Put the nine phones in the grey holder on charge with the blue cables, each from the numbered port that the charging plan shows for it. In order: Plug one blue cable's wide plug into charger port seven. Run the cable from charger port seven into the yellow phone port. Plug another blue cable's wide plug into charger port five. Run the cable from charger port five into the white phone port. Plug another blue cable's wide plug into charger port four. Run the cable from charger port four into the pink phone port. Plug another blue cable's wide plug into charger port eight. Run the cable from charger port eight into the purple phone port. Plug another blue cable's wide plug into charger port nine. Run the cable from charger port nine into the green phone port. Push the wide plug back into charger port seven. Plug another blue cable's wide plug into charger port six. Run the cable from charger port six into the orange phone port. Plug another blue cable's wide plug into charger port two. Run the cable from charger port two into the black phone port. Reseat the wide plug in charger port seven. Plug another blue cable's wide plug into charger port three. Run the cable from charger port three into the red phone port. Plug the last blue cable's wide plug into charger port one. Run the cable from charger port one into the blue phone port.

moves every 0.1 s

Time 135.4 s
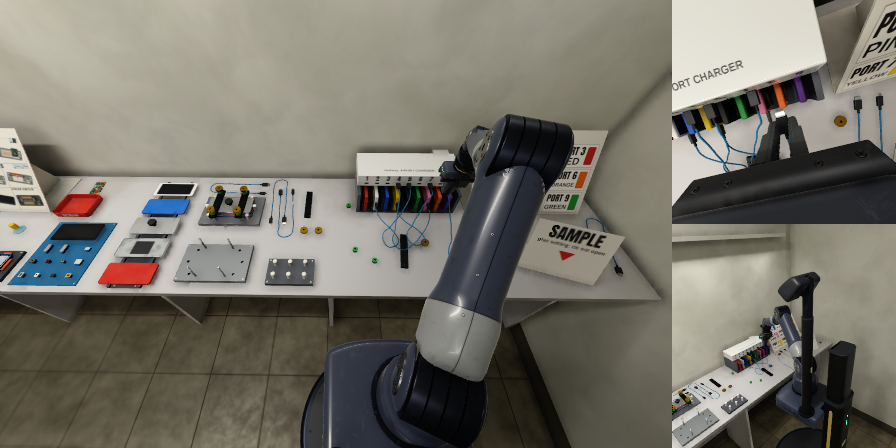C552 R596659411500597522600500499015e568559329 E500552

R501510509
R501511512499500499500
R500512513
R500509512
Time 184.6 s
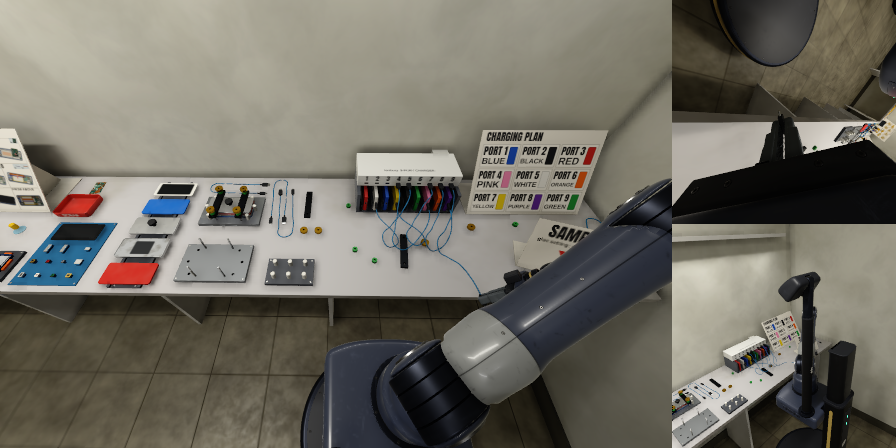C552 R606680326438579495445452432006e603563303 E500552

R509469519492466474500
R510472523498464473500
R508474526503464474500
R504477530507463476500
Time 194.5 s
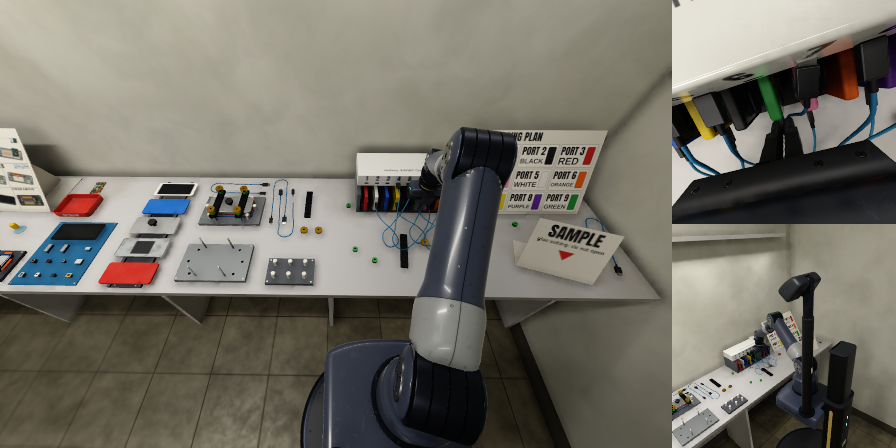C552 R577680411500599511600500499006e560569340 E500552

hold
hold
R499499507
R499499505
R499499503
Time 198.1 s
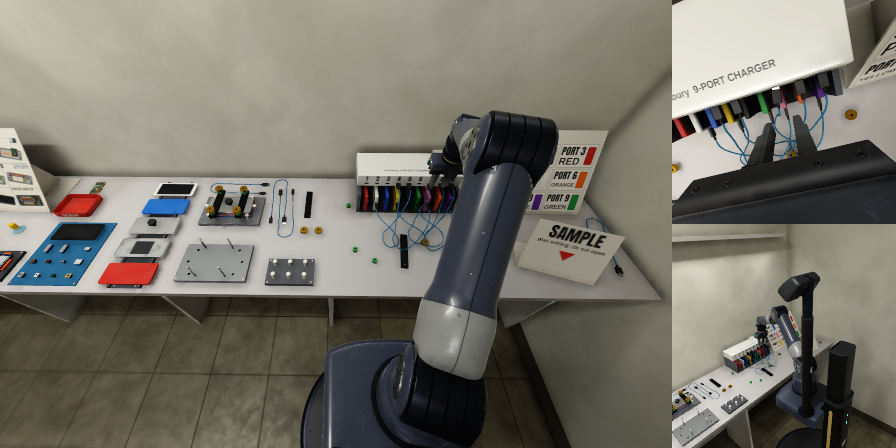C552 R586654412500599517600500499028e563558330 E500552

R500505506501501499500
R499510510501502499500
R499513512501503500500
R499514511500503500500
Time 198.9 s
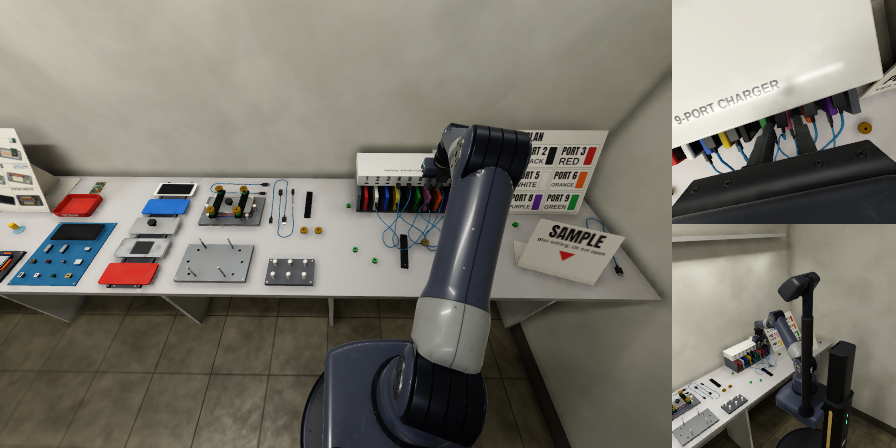C552 R586664420501598517600499495028e563567337 E500552

R500505500
hold
hold
R500499499500501500472
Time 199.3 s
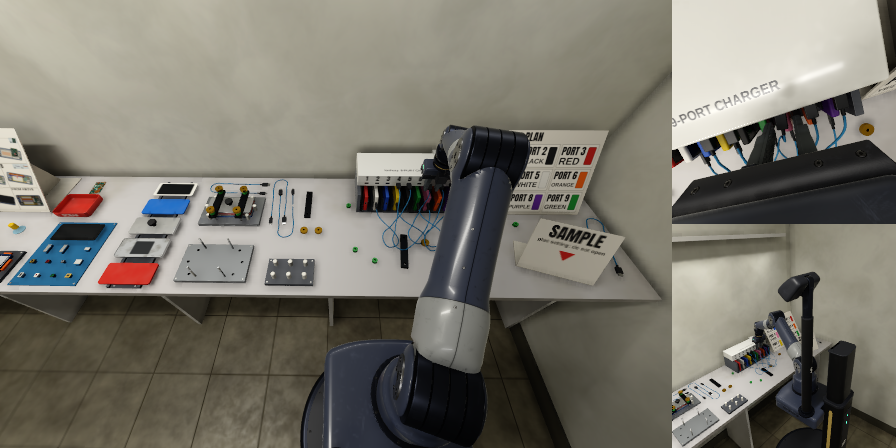C552 R586665420501598517600499495027e563568338 E500552

hold
hold
hold
hold
hold
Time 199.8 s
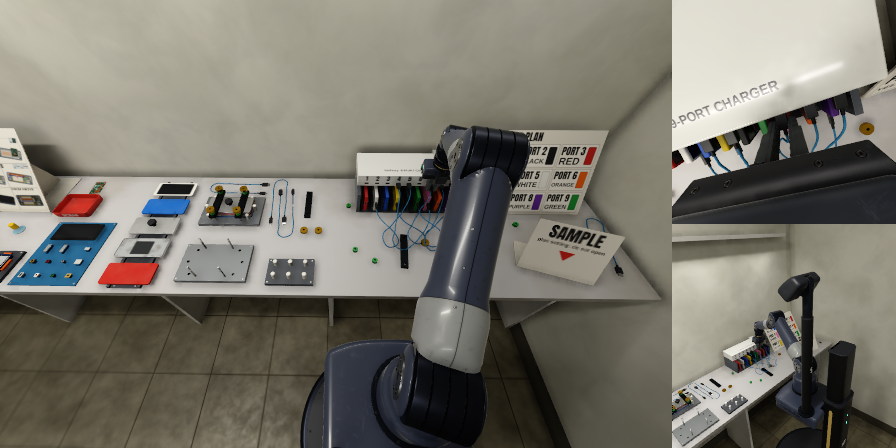C552 R586665420502598517600499494015e563568338 E500552

R501499500501497500500
R501499502501496500500
R501499504500497500500
R501499506500497500500
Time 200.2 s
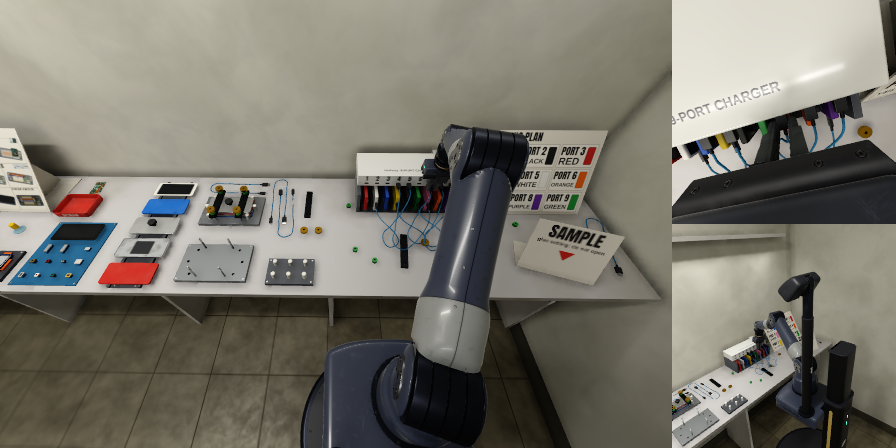C552 R586665421500599517600500499015e564569338 E500552

R501499508
R500499508
R500499509
R500499510
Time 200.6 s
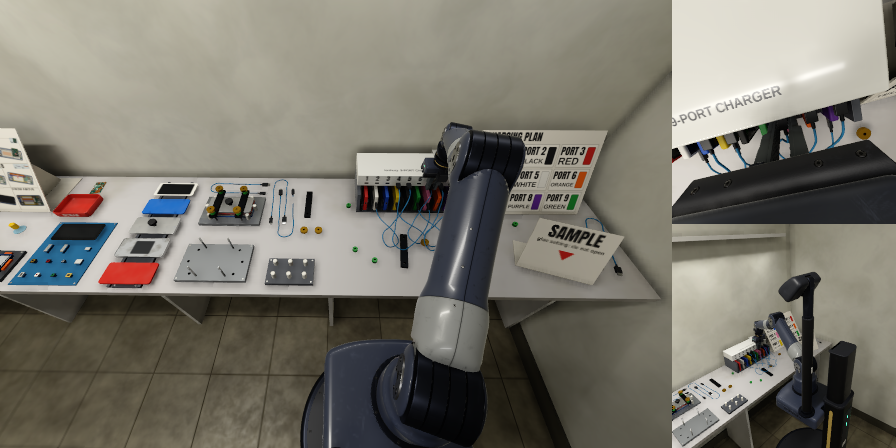C552 R586665422500599515600500500015e564571340 E500552

hold
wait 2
R500500509
R500500508
R500500506
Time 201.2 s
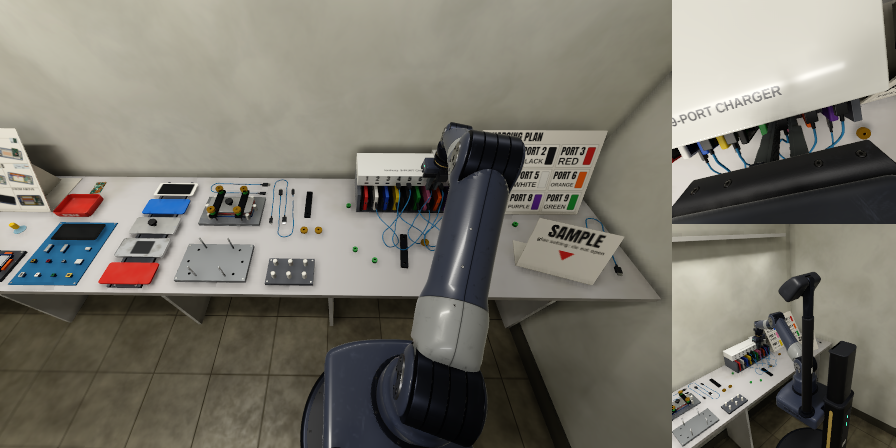C552 R586665422500599515600500500015e564571340 E500552

R500499504
R500499502
R500499500
R500499498
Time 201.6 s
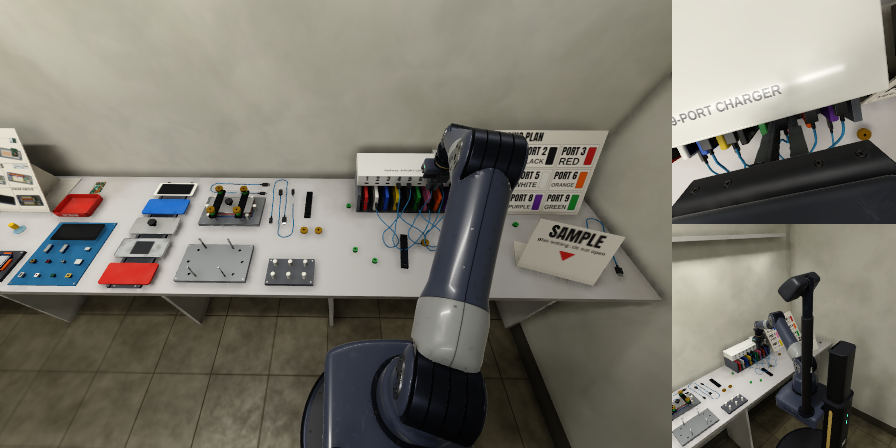C552 R586665421500599517600500500015e564569338 E500552

hold
R500499498
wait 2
R500499497
hold
R500499496
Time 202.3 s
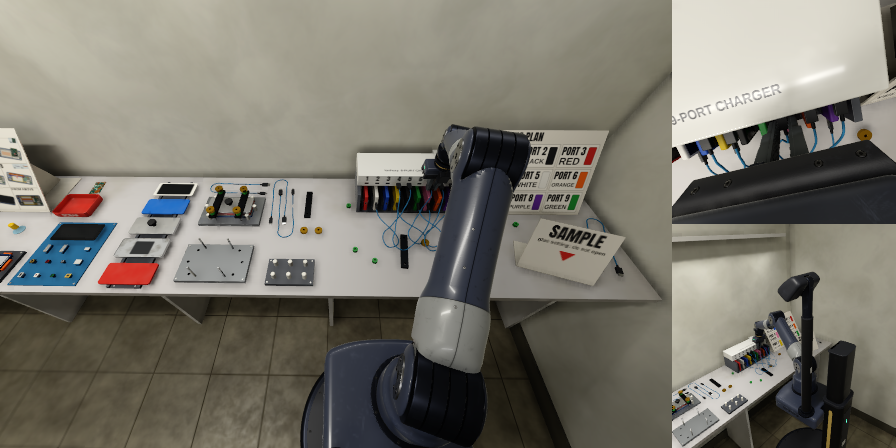C552 R586665420500598518600500500015e564568338 E500552

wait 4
R500499497
R500499498
R500499499
R500499500500500500511
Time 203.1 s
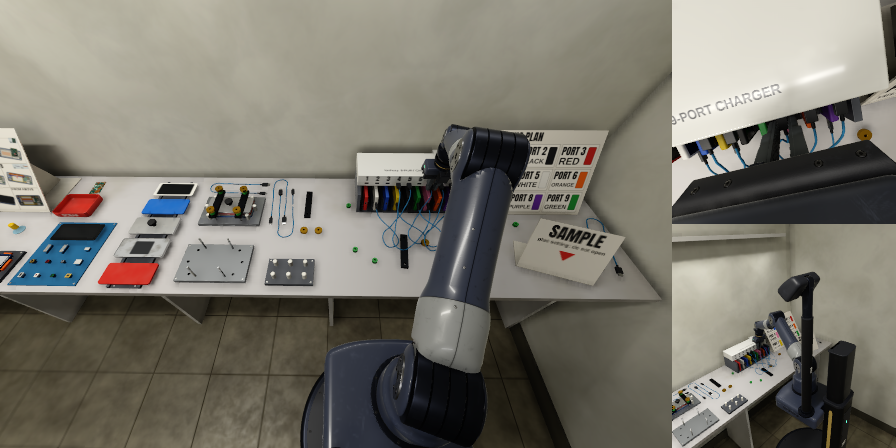C552 R586665421500598518600500500015e564569338 E500552

R500499501
hold
hold
R500499499
R500496498
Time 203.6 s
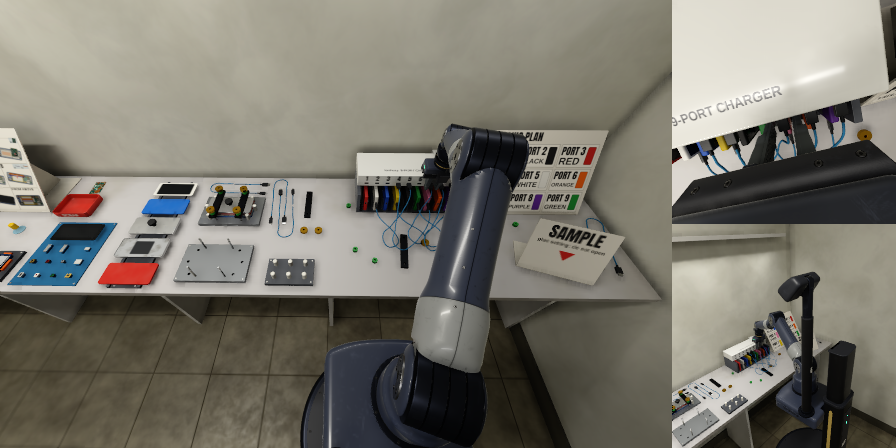C552 R586665421500598518600500500026e564569338 E500552

R500492497
R500487494
R500483490
R500481486
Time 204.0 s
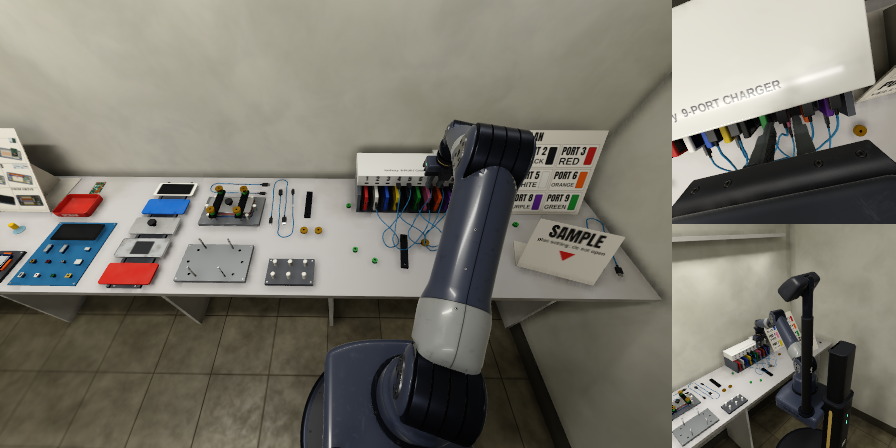C552 R586661419500598518600500500026e564565335 E500552

R499482485
R499486488
R500491491
R500495494
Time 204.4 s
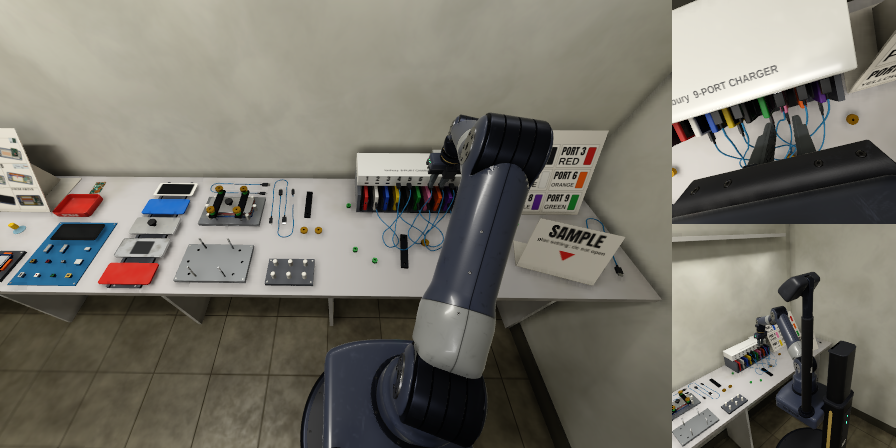C552 R586655414500598518600500500026e563559331 E500552

R500497498
hold
hold
R502495496500504500497
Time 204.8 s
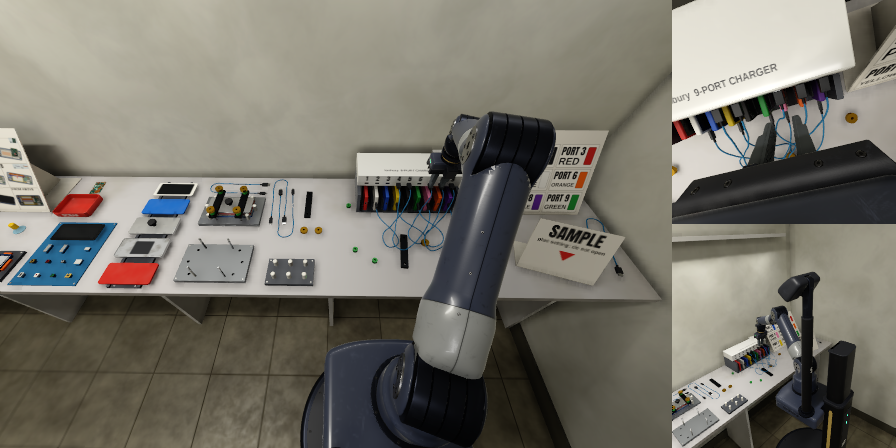C552 R586654414500598518600500500026e563558331 E500552

R504491493500510500497
R508489487499519500500
R512488482499527500500
R515489476499536501500
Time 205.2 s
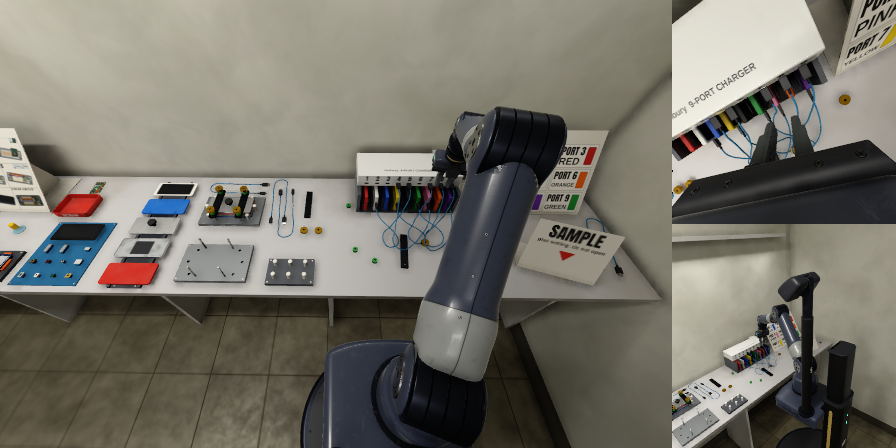C552 R590650409505599516596500473023e562554327 E500552

R518490472499543501500
R519492470499545501500
R520494469499546501500
R520494470499546502500
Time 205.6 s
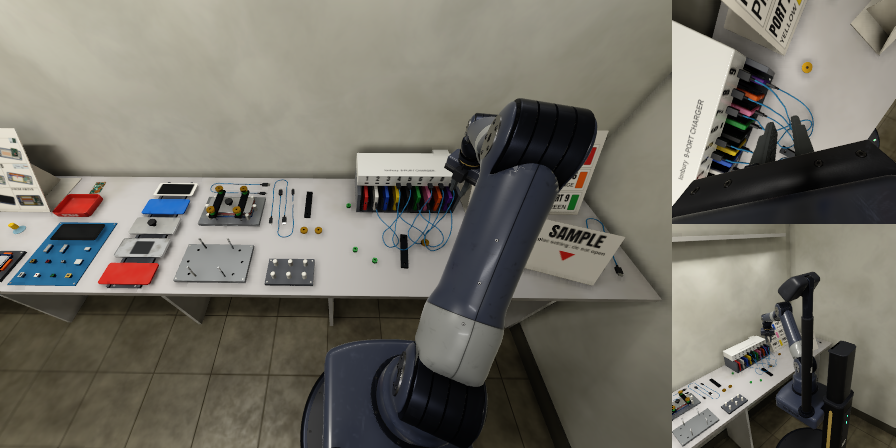C552 R597647398511599510565500424023e564549321 E500552

R519494471499545502500
R520494470499546502500
R520494469500546502500
R519494470500546501500
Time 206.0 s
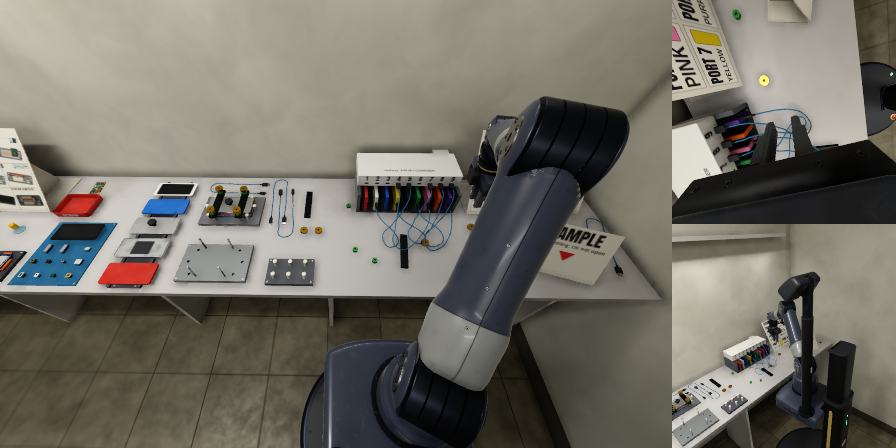C552 R606645385512599500501500400023e567546316 E500552

R519494470500547501500
R519495470501546502500
R519494470502545501500
R519494470501546501500
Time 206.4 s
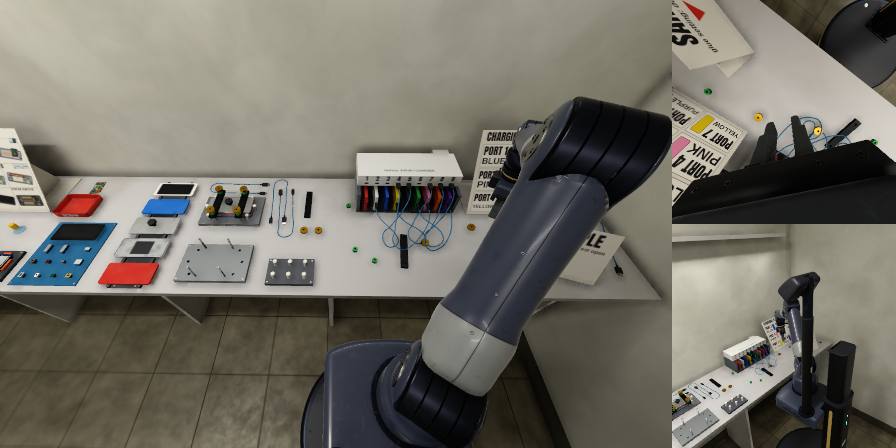C552 R615642371507600494430500429023e571544311 E500552

R519494470501546501500
R519494471502545501500
R519494470502545500500
R517495474501540500500
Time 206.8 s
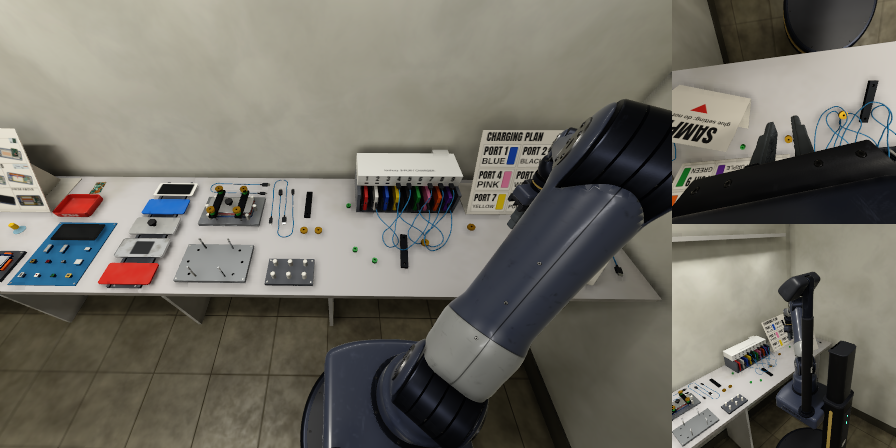C552 R623640359501600493401500483023e575542304 E500552

R514496478501534500500
R510497484501525500500
R506497490501515499500
R503498495500507499500
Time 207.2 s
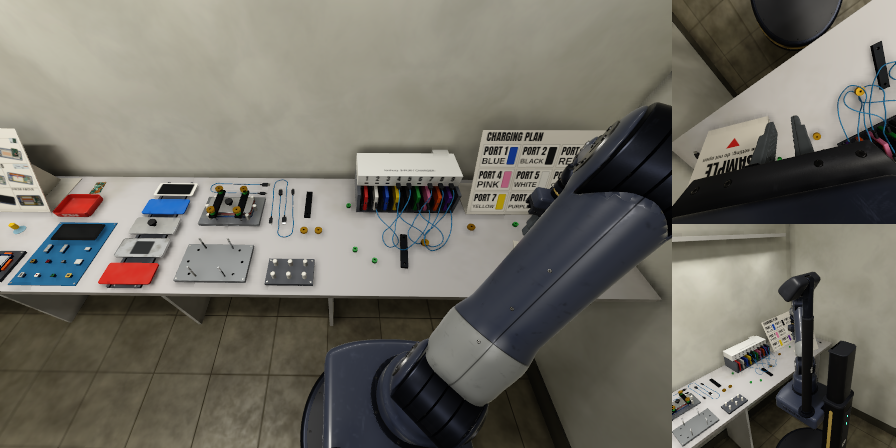C552 R629638351498600495405500531023e576540300 E500552

hold
hold
R500500500500500500500
hold
B500498500
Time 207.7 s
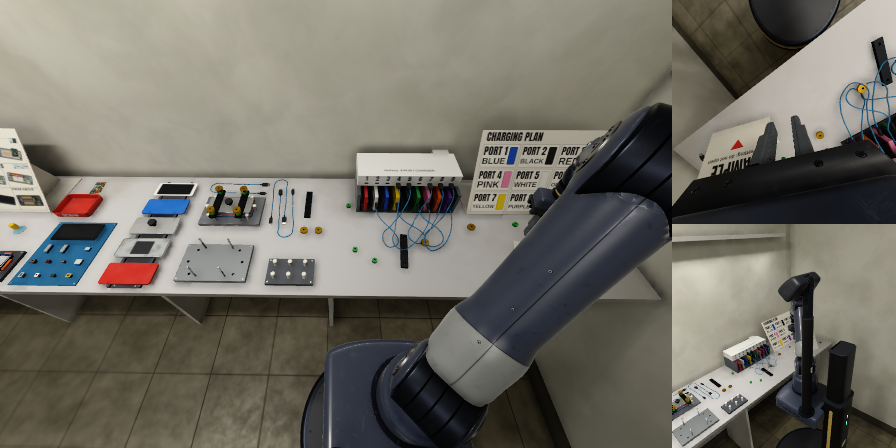C552 R629638350499600495405500532023e577541300 E500552

B500490500
B499480500
B499470500
B498461500
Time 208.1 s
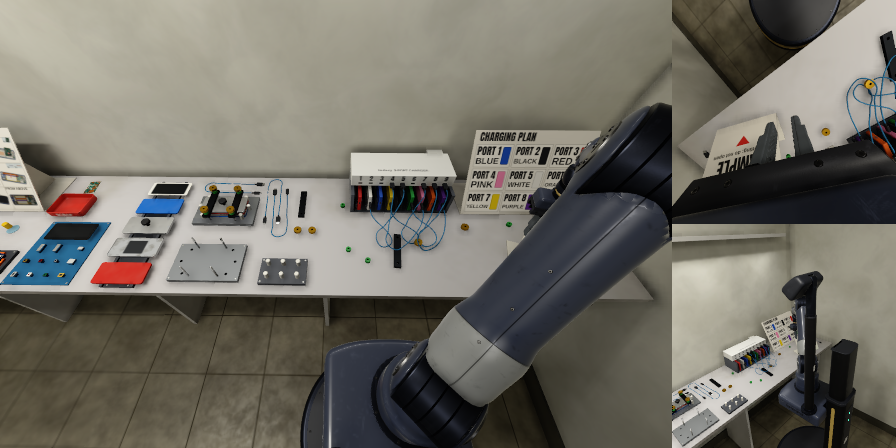C552 R629638350499600495405501532023e577540300 E500552

B498453500
B498446500
B498441500
B497436500
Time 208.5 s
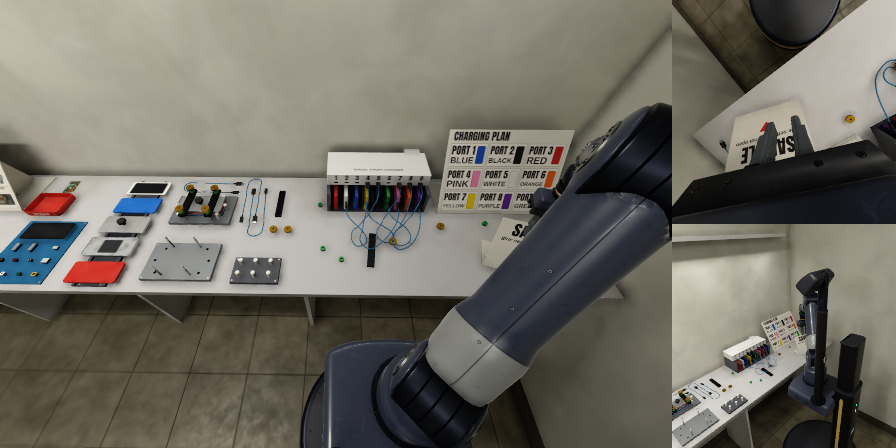C552 R629638350499600495405500532023e577541300 E500552

R500500499 B497435499
B497433499
B498434500
B498438500
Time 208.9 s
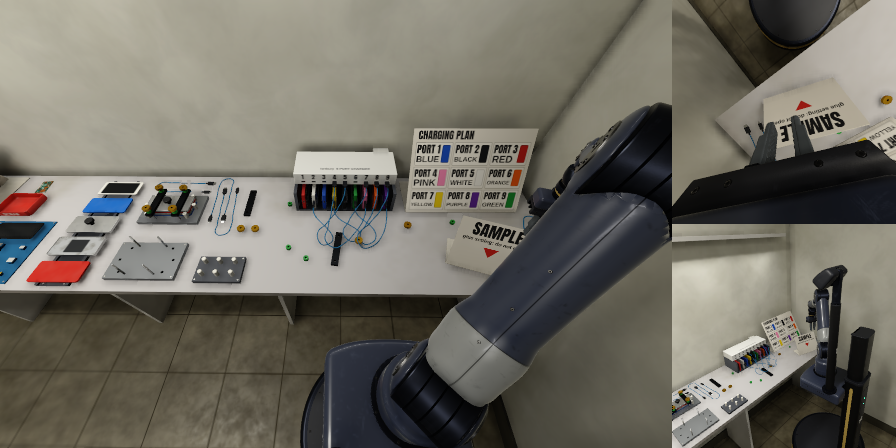C552 R629638350499600495405500532023e576541300 E500552

B498441500
B498448500
B498454500
B498464500
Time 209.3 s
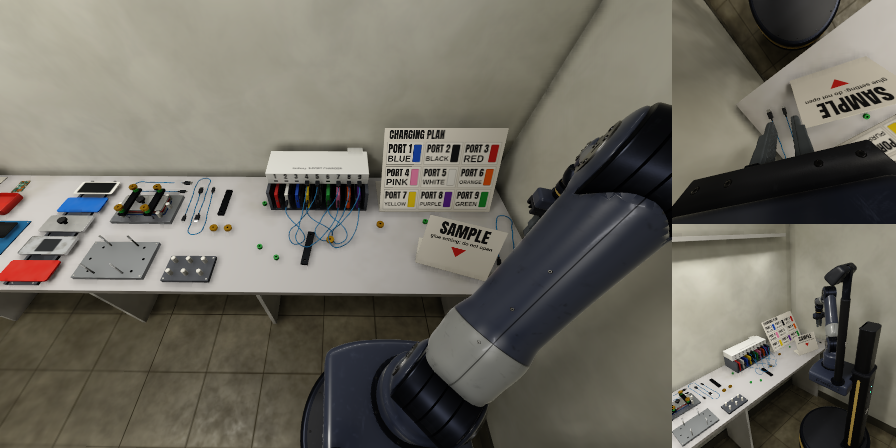C552 R629638350498600495405500532023e576541300 E500552

B498473500
B499482500
B500492500
hold
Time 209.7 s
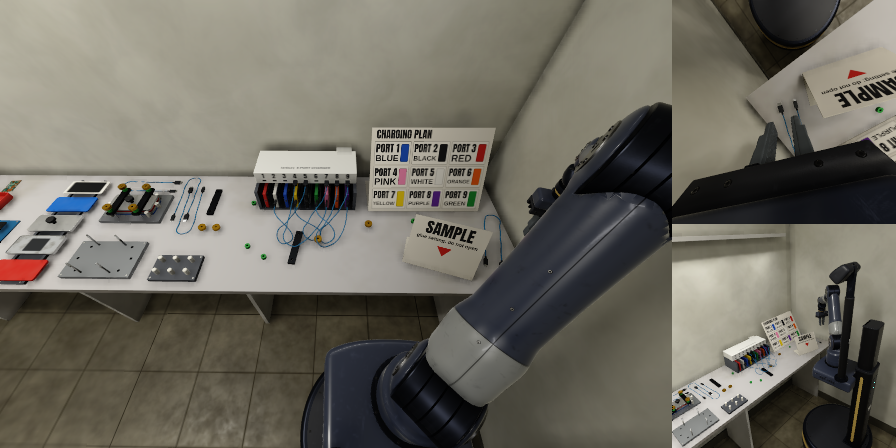C552 R629638350498600495405500532023e576540300 E500552

hold
hold
hold
R501505500
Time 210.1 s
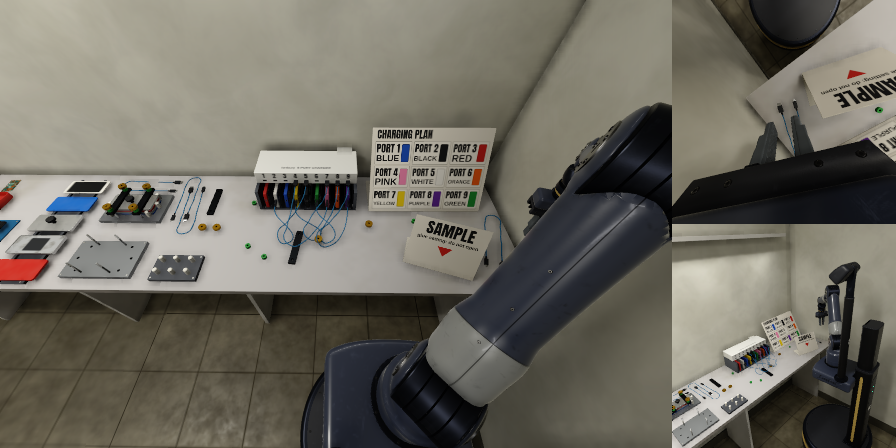C552 R629638350499600495405500532023e577540300 E500552

R502511500
R504521501500500499500
R506530501
R507538502499500499500
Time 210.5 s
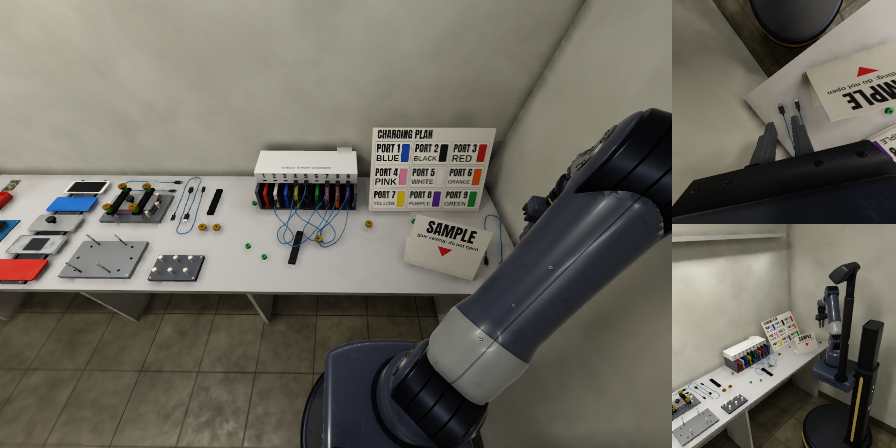C552 R630645351499600495405501532023e580544303 E500552

R509541502499500498500
R510544502
R509544502500500498500
R508538502
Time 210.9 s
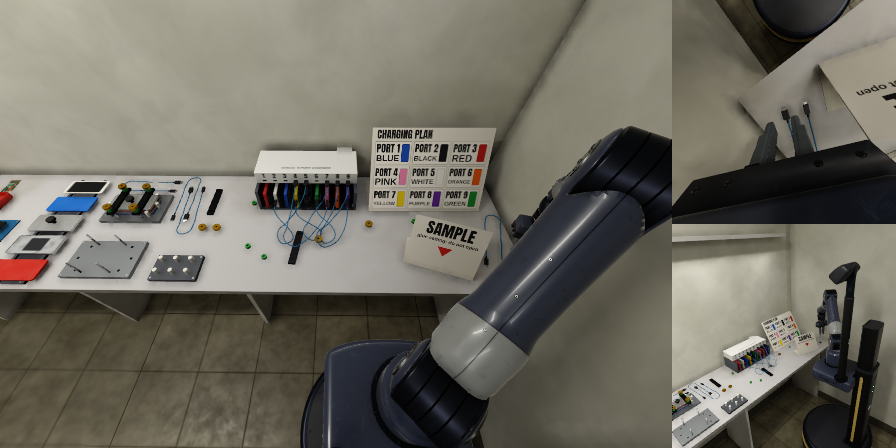C552 R635666352502600494405504532023e588553310 E500552

R507533502
R505523501500500499500
R503515500
R501506500500500499500
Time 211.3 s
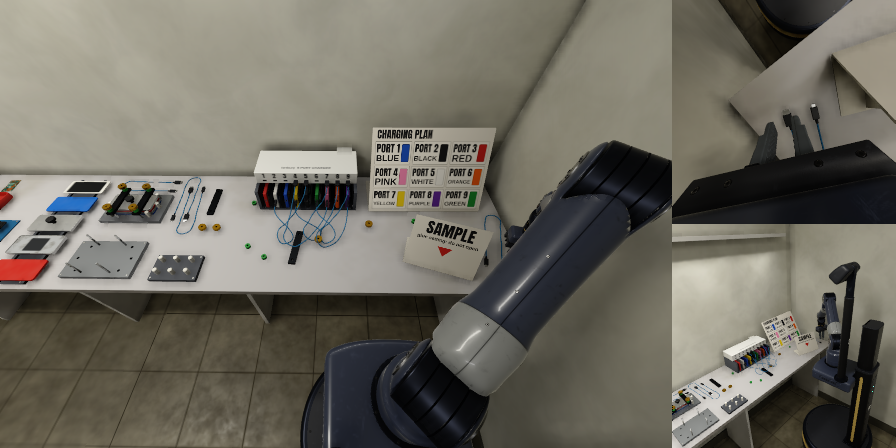C552 R637678353502600493405505532023e592560314 E500552

hold
hold
hold
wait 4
R499502501
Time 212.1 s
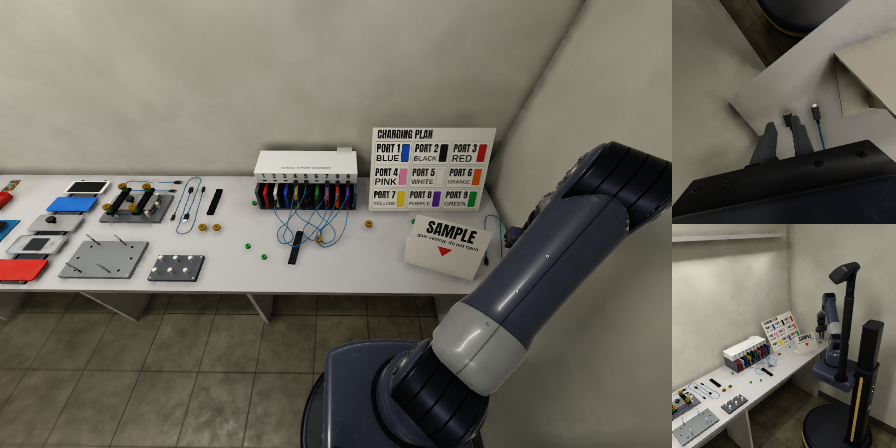C552 R637678353503600493405505532023e592560314 E500552

R499506502
R500510503
R501513505
R502515506
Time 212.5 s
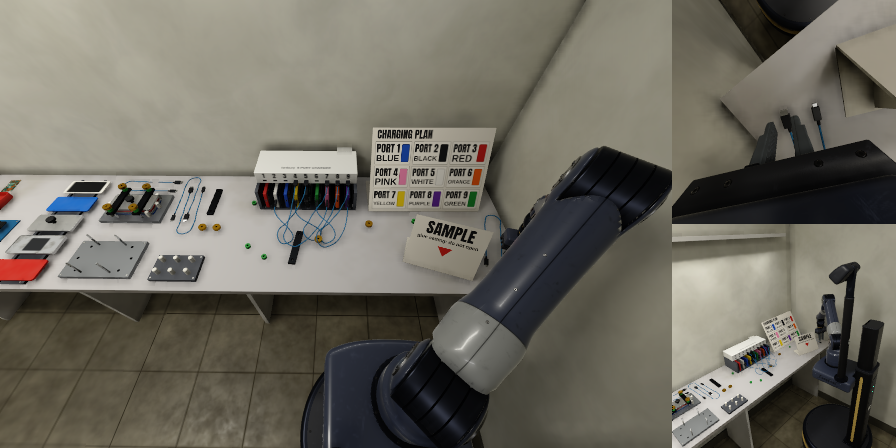C552 R638683355503600493405505532023e593563316 E500552

R501515506
R501512505
R500507503
hold
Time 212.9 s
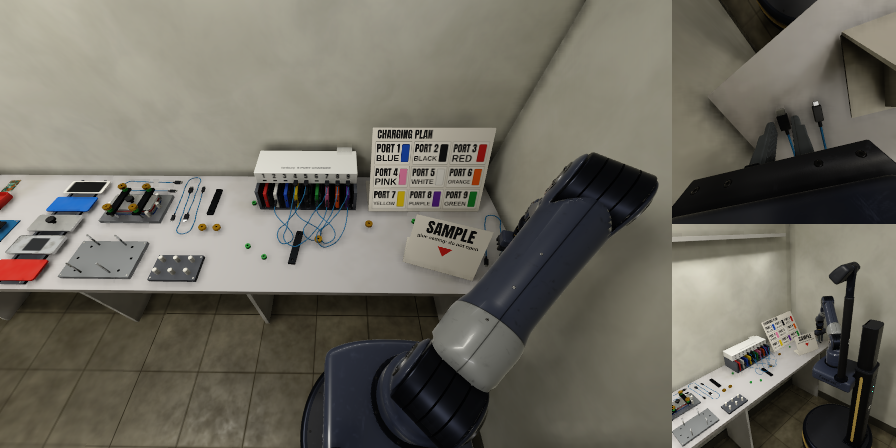C552 R638688357503600493405505532023e595568319 E500552

hold
R500499499
hold
R500500499
R500503500
R501506500
